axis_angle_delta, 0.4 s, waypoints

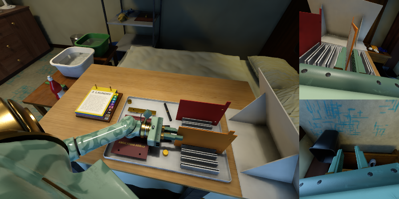R 23 -443 456, 10 -41 -91, 79 59 -18, 30. L 423 132 874, 47 -88 0, -88 -47 -1, 15. Base. Head 39 46. Camera 134 51 1361, 54 44 -72, 63 -78 0

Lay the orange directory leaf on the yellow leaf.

left position: 0.1 -0.2 0.2; rotation: 0.18 0.86 0.47 0.1; gripper: 0.0
base: 0.0 0.0 0.0
head: -0.1 0.1
